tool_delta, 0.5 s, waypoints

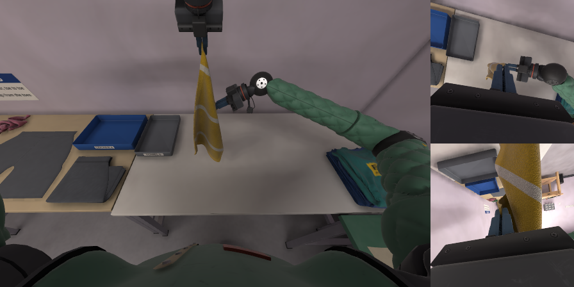R -5 371 532, -88 48 -3, 5 3 -100, 3. L -38 147 513, -1 89 46, 100 0 1, 2. Base. Head 0 49. Camera 727, 0 76 65, 100 0 0

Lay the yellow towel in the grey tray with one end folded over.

R498458481492514480497 L506499506500501500498 B500500500 E500499
